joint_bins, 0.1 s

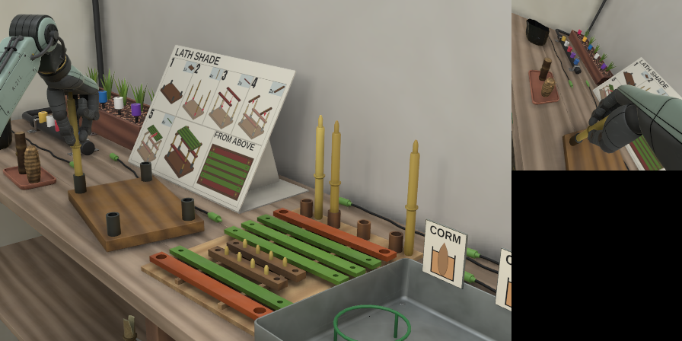R joints -35 9 115 -1 -87 -2, 505 313 153, 2 -2 -100, 81 59 0, 6, tips 20 44 148, 30 69 149, 8 68 149, -13 52 68. Torso joints 756. Base. Camera -71 -1101 585, 56 76 -33, 80 -60 -1

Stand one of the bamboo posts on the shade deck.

128 126 125 128 133 128 0 128 128 128 128 128 128 128 128 128 128 128 128 128 128 128 128
